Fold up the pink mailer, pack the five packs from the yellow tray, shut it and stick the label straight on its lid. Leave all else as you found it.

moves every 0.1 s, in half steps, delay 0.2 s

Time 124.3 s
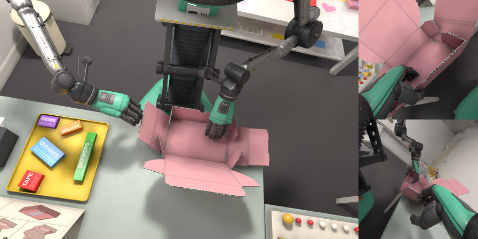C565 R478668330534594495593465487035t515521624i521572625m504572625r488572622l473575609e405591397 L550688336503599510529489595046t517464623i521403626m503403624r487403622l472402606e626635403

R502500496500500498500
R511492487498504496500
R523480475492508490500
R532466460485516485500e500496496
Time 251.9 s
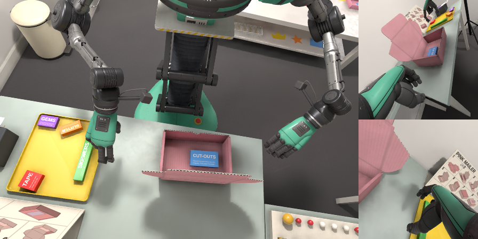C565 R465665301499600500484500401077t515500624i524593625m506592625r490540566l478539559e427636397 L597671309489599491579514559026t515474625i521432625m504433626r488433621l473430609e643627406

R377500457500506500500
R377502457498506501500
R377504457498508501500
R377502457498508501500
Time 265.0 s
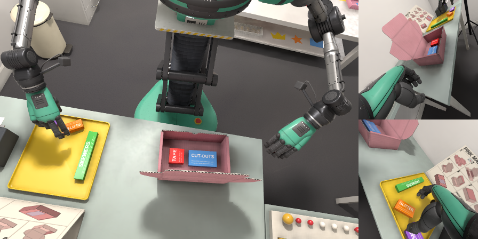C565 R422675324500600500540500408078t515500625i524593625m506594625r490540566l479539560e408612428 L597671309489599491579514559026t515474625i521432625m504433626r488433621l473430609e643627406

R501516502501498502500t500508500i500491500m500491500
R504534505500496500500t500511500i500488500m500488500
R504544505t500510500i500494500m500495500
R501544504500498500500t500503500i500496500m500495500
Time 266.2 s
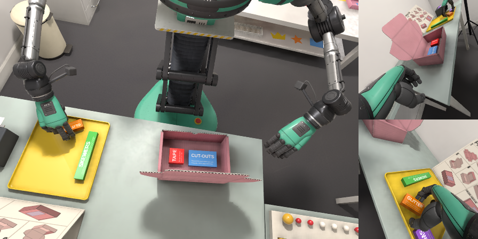C565 R422688325500600500542500409048t515515624i524578625m506578625r490540565l479539559e410615426 L597671309489599491579514559026t515474625i521432625m504433626r488433621l473430609e643627406

Rt500504500i500495500m500495500
Rt500505500i500495500m500495500
Rt500504500i500495500m500496500
Rt500504500m500495500
Rt500504500i500495500m500495500
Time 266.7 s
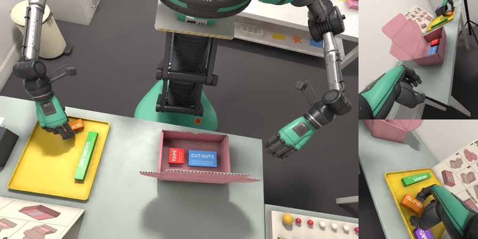C565 R422688325500600500542500409041t515519624i524574625m506574625r490540566l479539560e410615426 L597671309489599491579514559026t515474625i521432625m504433626r488433621l473430609e643627406

Rt500504500i500495500m500495500
Rt500504500i500495500m500495500
Rt499500500i500501500m500495500
Rt500504499i500499499m500499499
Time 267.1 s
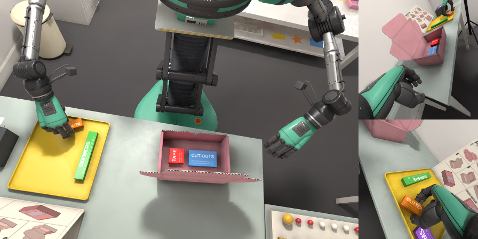C565 R422688325500600500542500409031t515523624i524569625m506569625r490540566l479539560e410615426 L597671309489599491579514559026t515474625i521432625m504433626r488433621l473430609e643627406

Rt500510498i499496499m500498499r500501498l500501498
Rt501516497i499493499m500495498r500500497l501500497
Rt501515497i499493499l501500497
Ri499492498m499492497r500500497l501501497
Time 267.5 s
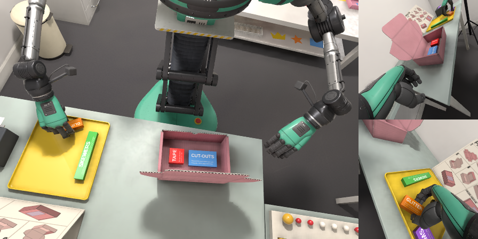C565 R422688325500600500542500409028t515524624i524568625m506568625r490540565l479539559e410615426 L597671309489599491579514559026t515474625i521432625m504433626r488433621l473430609e643627406

Rr500500497l501500497
Rl500500498
Rt501514496r500500497l500500498
hold
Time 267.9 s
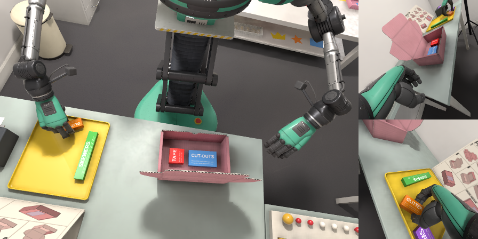C565 R422688325500600500542500409027t515525624i523567625m506567625r491540561l479539555e410615426 L597671309489599491579514559026t515474625i521432625m504433626r488433621l473430609e643627406

R500496500
R500476500m500493498r499501498l500501498
R502452499
R507432497
R518426496r500501499l500501499
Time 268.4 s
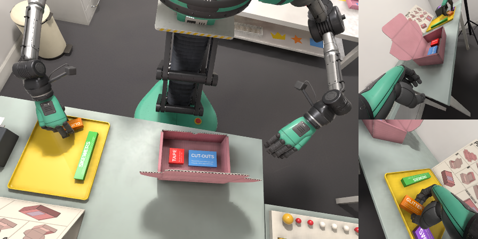C565 R422686325500600500542500409027t515525624i523567625m506567625r490540559l479540553e410615426 L597671309489599491579514559026t515474625i521432625m504433626r488433621l473430609e643627406

R527440492
R533460490500500500500
R522480492r500501499
R511492496
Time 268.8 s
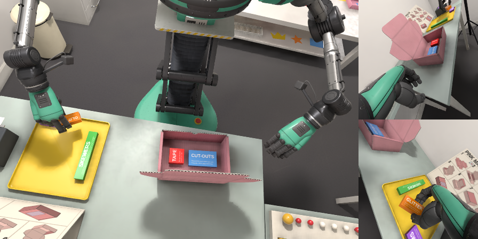C565 R425673324500600500542500409027t515525624i523567625m506567625r490541557l478541551e408611427 L597671310489599491579514559026t515474625i521432625m504433626r488433621l473430609e643627406

hold
hold
R521496494500504500500e495490491
R547494484500508500500
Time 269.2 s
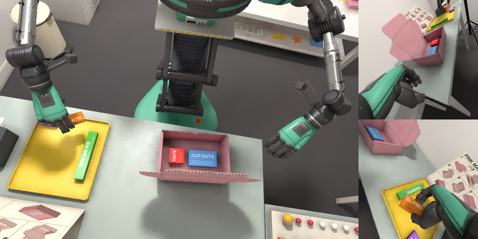C565 R428670323500600500542500409027t515525624i523567625m506567625r490542556l478541551e408610426 L597671309489599491579514559026t515474625i521432625m504433626r488433621l473430609e643627406

R577490473500514500500
R597488468500518500500
R607486466498520501500e511538444
R609486465497520499500e533580447
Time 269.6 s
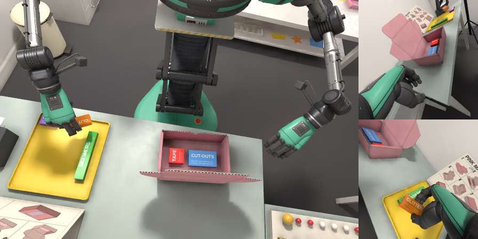C565 R437669320500600500537501407027t515525624i523567625m506567625r490542556l478541551e406608422 L597671310489599491579514559026t515474625i521432625m504433626r488433621l473430609e643627406

R612486462499520498500e552602440
R612486462499518498500
R613488466500518500500
R613490470498516501500
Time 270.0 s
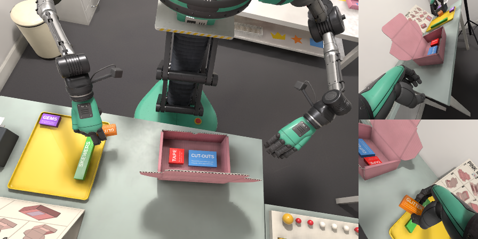C565 R459667313500600500523500403027t515525624i523567625m506567625r490542556l478541551e411621410 L597671309489599491579514559026t515474625i521432625m504433626r488433621l473430609e643627406

R615494476498514501500
R617498481500512500500
R617500486500512500500
R615502489499510498500
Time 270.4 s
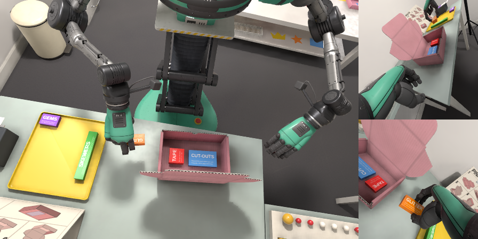C565 R482665306499600500512500401027t515525624i523567625m506567625r490542556l478541551e427636395 L597671309489599491579514559026t515474625i521432625m504433626r488433621l473430609e643627406

R616504490499510498500
R617504492500510500500
R618502490498510501500
R615504489498508501500
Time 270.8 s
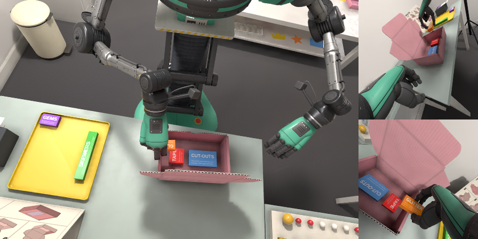C565 R506665303500600500504500400027t515525624i523567625m506567625r490542556l478541551e445644383 L597671309489599491579514559026t515474625i521432625m504433626r488433621l473430609e643627406

R602514492500508500500
R581526495500506500500e563498480
R548548497e531502497
R519566499e506508511
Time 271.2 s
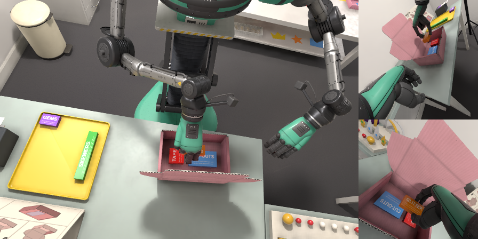C565 R529666301499600500497500400027t515525624i523567625m506567625r490542556l478541551e465645375 L597671309489599491579514559026t515474625i521432625m504433626r488433621l473430609e643627406

R503566501
R498554501
R498538501
R498526501
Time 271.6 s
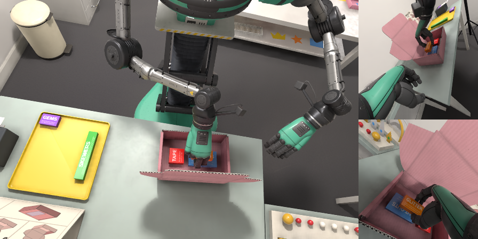C565 R536678300499600500496500400027t515525624i523567625m506567625r490542556l478541551e469646375 L597671309489599491579514559026t515474625i521432625m504433626r488433621l473430609e643627406

R500512500
hold
hold
hold
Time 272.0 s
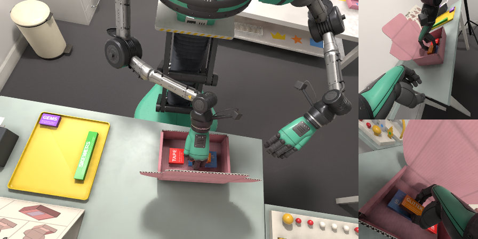C565 R536683300499600500496499400027t515524624i523567625m506566625r490542556l478541551e469647377 L597671310489599491579514559026t515474625i521432625m504433626r488433621l473430609e643627406

Rt501507499i500496499m500497499
Rt500501500i500500501m500500501
Rt500499500i500501500m500501500
Rt500499500i500502500m500502500
Rt500498499i500502499m500502499
Rt500497500i500503500m500503500
Rt500492500i500510500m500510500r500500503l500500502
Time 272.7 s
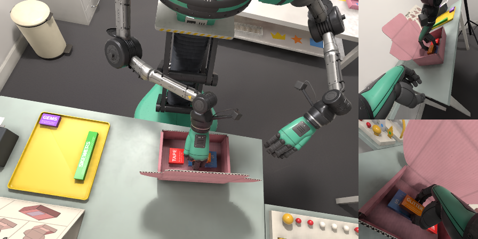C565 R536684300499600500496500400031t515522624i523568625m506568625r490542556l478541551e469647377 L597671309489599491579514559026t515474625i521432625m504433626r488433621l473430609e643627406

Rt500491500i500514500m500511500r500499504l500499503
Ri500513500m500509500r500497505l501498506
Rt500497500i500506500r500499505
Ri500499500r500499504l500500503
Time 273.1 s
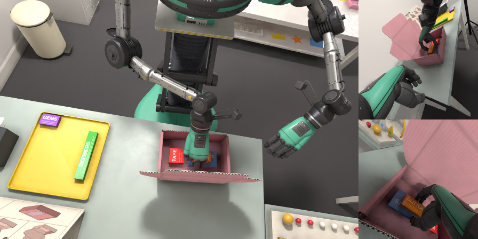C565 R536684300499600500496500400046t515516624i524577625m506577625r490542559l478541553e469647377 L597671309489599491579514559026t515474625i521432625m504433626r488433621l473430609e643627406

Rr500501503l500500502
R500494500r500500502l500500502
R500484500r500500502
R500464500
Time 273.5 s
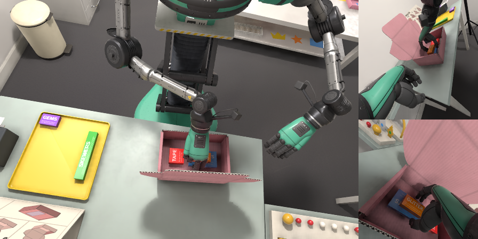C565 R536684300499600500496500400054t515513624i523582625m506581625r490540564l478540558e469647377 L597671309489599491579514559026t515474625i521432625m504433626r488433621l473430609e643627406

R500440500
R494424500
R479420501500502500500
R450438504e466492494
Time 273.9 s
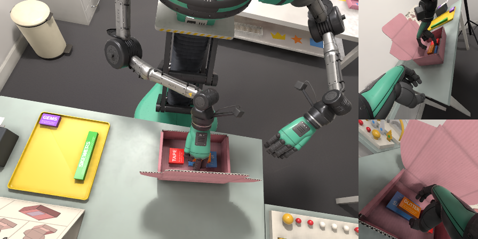C565 R536677300500600500496500400053t515513624i523581625m506581625r490540566l479539559e469647376 L597671309489599491579514559026t515474625i521432625m504433626r488433621l473430609e643627406

R414466509e433498515
R384488510e410500534
R370498513500502500500e404498545
R368498512
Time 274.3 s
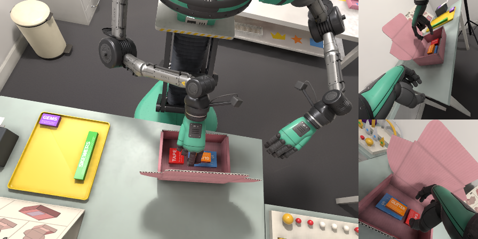C565 R526665301500600499495499400053t515513624i523581625m506581625r490540566l479539559e462645375 L597671309489599491579514559026t515474625i521432625m504433626r488433621l473430609e643627406

R370498513
R370496513501502502500
R371498515
R371500521502502499500
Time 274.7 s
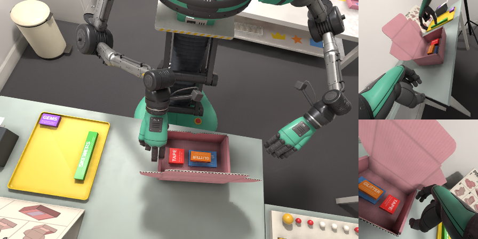C565 R499664304500600499494499400053t515513624i523581625m506581625r490540566l479539559e443644386 L597671309489599491579514559026t515474625i521432625m504433626r488433621l473430609e643628406

R372500529502502499500
R374502535500502500500e415436581
R376502538500504500500
R377502542
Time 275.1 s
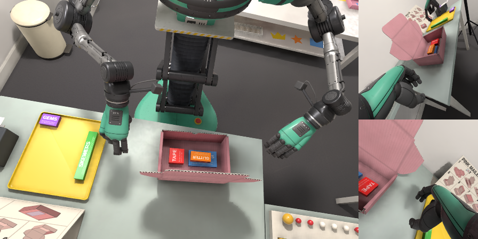C565 R473664308500600500493500400053t515513624i523581625m506581625r490540566l479539559e425636400 L597671309489599491579514559026t515474625i521432625m504433626r488433621l473430609e643627406

R377502542501502502500
R377502542501502502500e469434582
R379502542e494464581
R375504543
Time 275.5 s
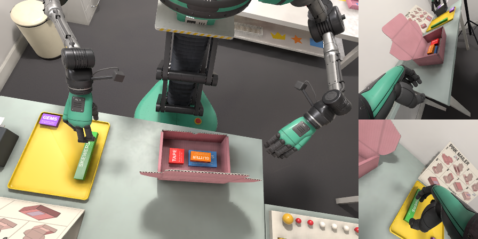C565 R447665317500600500491500400053t515513624i523581625m506581625r490540566l479539559e411620418 L597671309489599491579514559026t515474625i521432625m504433626r488433621l473430609e643627406

R374504541501502502500
R379512541501504502500
R388522538
R415536530
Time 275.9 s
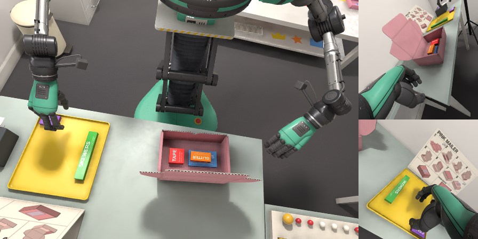C565 R422666325500600499490499400053t515513624i523581625m506581625r490540566l479539559e412615434 L597671310489599491579514559026t515474625i521432625m504433626r488433621l473430609e643627406

R453546516
R483540506
R496520501500502500500
hold
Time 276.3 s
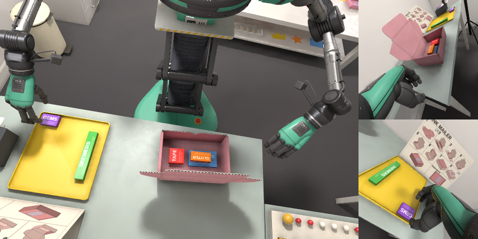C565 R405673332500600500489500401053t515513624i523581625m506581625r490540566l479539559e414616439 L597671310489599491579514559026t515474625i521432625m504433626r488433621l473430609e643627406

hold
hold
hold
R502518495t500496500i500504500m500504500
R504538494e496502489
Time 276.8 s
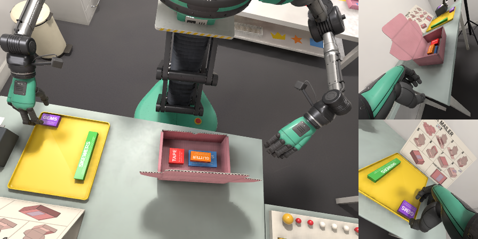C565 R404675332500600500488500401053t515513624i523581625m506581625r490540566l479539559e415617439 L597671309489599491579514559026t515474625i521432625m504433626r488433621l473430609e643627406

R504548494m500504500
R501544497
R498530490
R498518484
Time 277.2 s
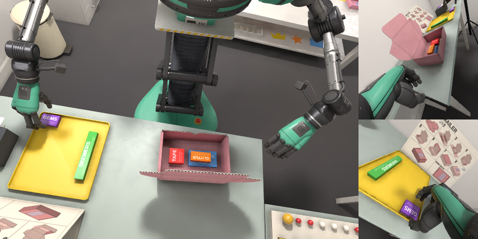C565 R405681331500600500488500401060t515509624i524585625m506585625r490540566l479539559e414617437 L597671309489599491579514559026t515474625i521432625m504433626r488433621l473430609e643627406

R497506475
R499502475
R499506479
R497510486
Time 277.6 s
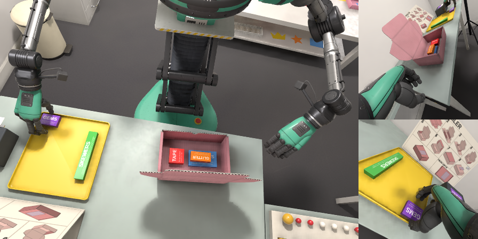C565 R405686328500600500488500401061t515509624i524585625m506585625r490540566l479539559e413618434 L597671309489599491579514559026t515474625i521432625m504433626r488433621l473430609e643627406

R497508493
hold
hold
hold
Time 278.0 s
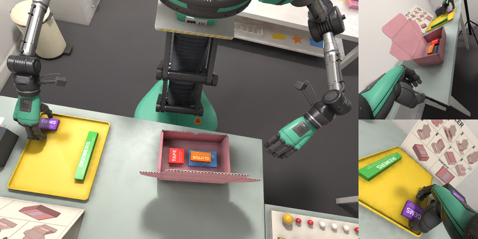C565 R404687324500600500488500401061t515509624i524585625m506585625r490540566l479539559e413619430 L597671309489599491579514559026t515474625i521432625m504433626r488433621l473430609e643627406

Rt500506500i500494500m500495500
hold
R500500500t500506500m500495500
Rt500504500i500495500m500495500
Rt500504500i500495500m500495500
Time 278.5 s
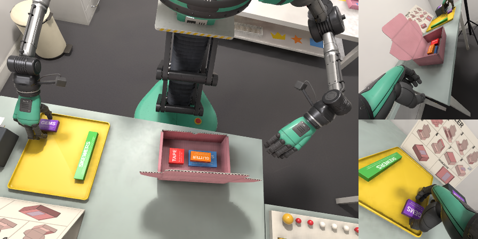C565 R404687324500600500488500401052t515513624i524580625m506581625r490540566l479539559e413619430 L597671309489599491579514559026t515474625i521432625m504433626r488433621l473430609e643627406

Ri500495500m500495500
Rt500504500i500495500m500495500
Rt500504500i500496500m500495500
Rt500504500i500496500m500495500
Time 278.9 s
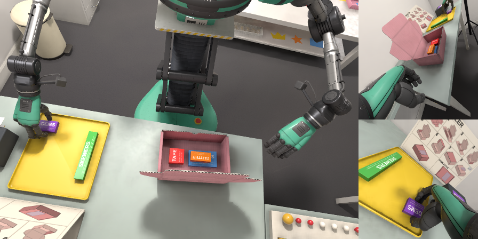C565 R404688324500600500488500401042t515517624i523574625m506575625r490540566l479539559e413619430 L597671309489599491579514559026t515474625i521432625m504433626r488433621l473430609e643627406

Rt500499500i500495500m500498500
Rt500502500i500499500
Rt501509499i500498500m500497499r500500498l500500499
Rt501515497i499497499m500494498r500500497l500500497
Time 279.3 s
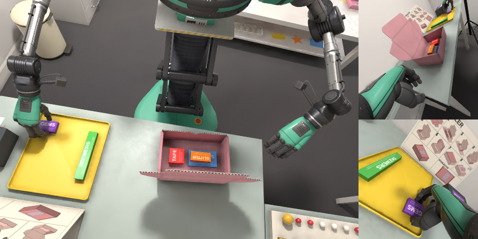C565 R404687324500600500488500401038t515518624i524570625m506572626r490540566l479539559e413619430 L597671309489599491579514559026t515474625i521432625m504433626r488433621l473430609e643627406

Rt501515497i499495499l501500497
Rt501515497i499492498m500492497r500500497
R500488500r500500497l501501498
R502464499l500500498
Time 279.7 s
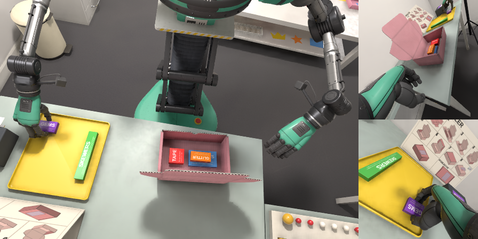C565 R404688324500600500488500401035t515521624i523571625m506572625r490540563l479539556e413619430 L597671309489599491579514559026t515474625i521432625m504433626r488433621l473430609e643627406

R506440500m500492498r500500497l500500498
R512426498l500500498
R522434496r500501497l500501498
R531450492
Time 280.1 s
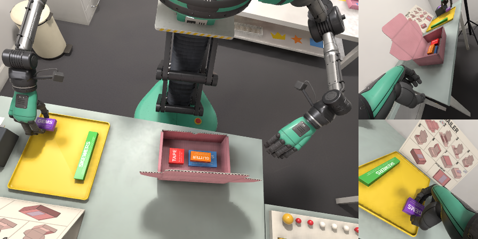C565 R405679324500600500488499401035t515521624i523570625m506571625r490540560l479540554e412617431 L597671309489599491579514559026t515474625i521432625m504433626r488433621l473430609e643627406

R529470493
Rr499501499l500501499
hold
R500500500
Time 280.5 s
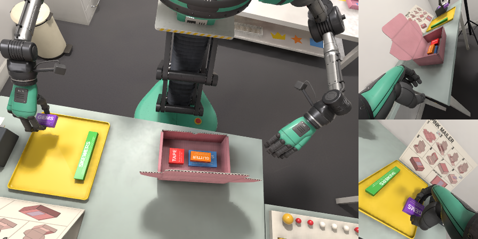C565 R410670323500600500488499401035t515521624i523570625m507571625r490541557l479541552e411616432 L597671309489599491579514559026t515474625i521432625m504433626r488433621l473430609e643627406

Rr500501499l500500499
R516498496
R539496490
R570494482500498500500e492496479
R598490476
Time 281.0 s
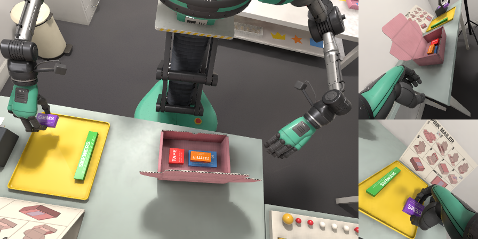C565 R411670323500600500488500401035t515521624i523570625m507571625r490542556l478542551e411616431 L597671309489599491579514559026t515474625i521432625m504433626r488433621l473430609e643627406

R614490474500498500500
R620488472500498500500
R622490471
R619488470500498500500e528556434
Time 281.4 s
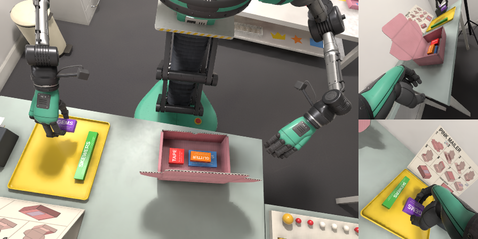C565 R429669318500600500489500401035t515521624i523570625m507571625r490542556l478541551e410616424 L597671309489599491579514559026t515474625i521432625m504433626r488433621l473430609e643627406

R621490469499496498500
R622490471
R622490473
R622492473500496500500
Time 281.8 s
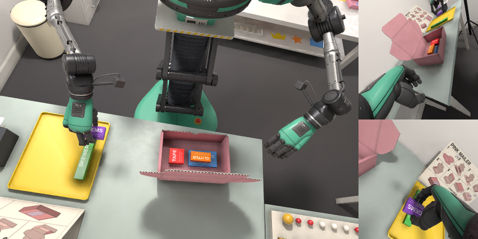C565 R454666312499600500491500400035t515521624i523570625m507571625r490542556l478541551e415626411 L597671309489599491579514559026t515474625i521432625m504433626r488433621l473430609e643627406

R624494477
R623498481
R623502486499498498500
R624504488
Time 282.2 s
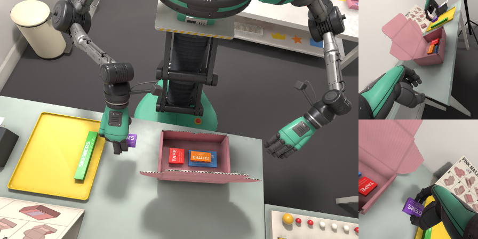C565 R479665306499600500493500400035t515521624i523570625m507571625r490542556l478541551e429638395 L597671309489599491579514559026t515474625i521432625m504433626r488433621l473430609e643627406

R622506488497496499500
R618508490
R595524492500498500500
R558550495
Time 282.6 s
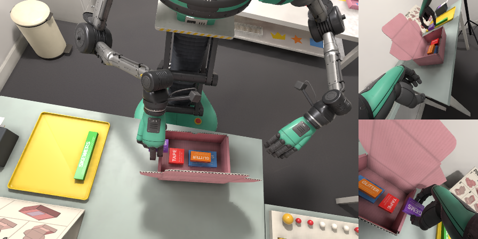C565 R504665303500600500495500400035t515521624i523570625m507571625r490542556l478541551e446644384 L597671309489599491579514559026t515474625i521432625m504433626r488433621l473430609e643627406

R525566497e511508507
R506568500
R498554501
R498540501
